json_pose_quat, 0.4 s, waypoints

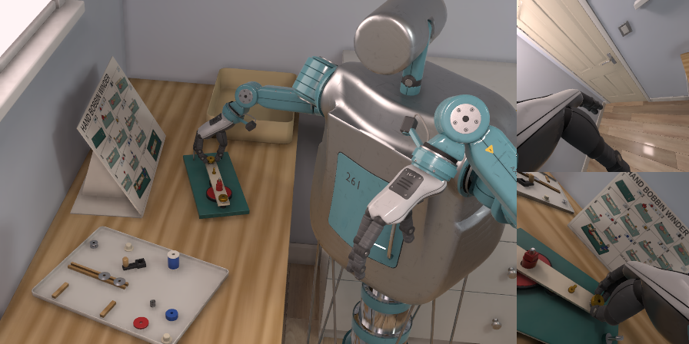R 42 -642 56, 0 0 -100, 80 -60 0, 17, tips 15 30 124, 24 62 125, 6 61 125. L 426 267 504, 0 0 -100, -100 0 0, 96, tips 15 12 123, 21 -106 124, 4 -106 125. Base. Camera 1133 766 1188, -56 -62 -55, -76 65 5
{"right": {"position": [0.042, -0.642, 0.056], "rotation": [0.001, -0.893, -0.449, 0.002], "gripper": 0.017, "thumb": [0.015, 0.030, 0.124], "index": [0.024, 0.062, 0.125], "middle": [0.006, 0.061, 0.125]}, "left": {"position": [0.426, 0.267, 0.504], "rotation": [0.001, 0.707, -0.707, 0.000], "gripper": 0.096, "thumb": [0.015, 0.012, 0.123], "index": [0.021, -0.106, 0.124], "middle": [0.004, -0.106, 0.125]}, "base": [0.000, 0.000, 0.000]}

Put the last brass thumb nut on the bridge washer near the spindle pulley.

{"right": {"position": [0.043, -0.642, 0.055], "rotation": [0.000, -0.999, -0.036, -0.001], "gripper": 0.002, "thumb": [0.017, 0.043, 0.120], "index": [0.022, 0.055, 0.123], "middle": [0.006, 0.053, 0.122]}}
